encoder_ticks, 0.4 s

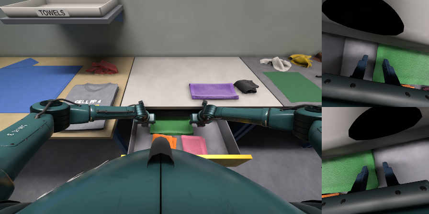R joints 63 41 -105 84 -127 41 -118, 504 -214 680, 33 10 -94, 3 -99 -10, 36. L joints 63 23 -105 79 49 -49 74, 503 76 680, 32 -12 -94, -4 -99 11, 37. Torso joints 386. Base. Head 0 50. Camera 106 0 1309, 64 0 -77, 0 -100 0
2765,2515,859,3004,607,2519,703,36,2766,2305,856,2943,2609,1492,2895,37,386,0,0,2048,2047,2616

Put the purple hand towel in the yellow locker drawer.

2822,2571,870,3116,636,2597,707,36,2820,2344,876,3054,2642,1404,2912,37,385,0,0,2048,2048,2616
